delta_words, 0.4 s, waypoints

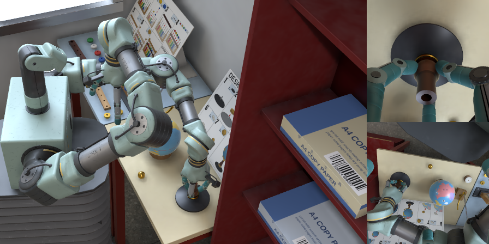R -121 1106 1191, 0 100 0, -11 0 99, 142, tips 0 -82 147, 71 41 147, -71 41 147. L 132 1483 1170, 0 100 0, -27 0 -96, 27, tips 0 20 146, 18 -13 146, -20 -9 146. Base. Camera 1533, 5 70 71, 100 -7 0

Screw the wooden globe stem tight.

R right 0 L down 1 tipaway 0 open 5t500503500i502499500m497499500 B500500500
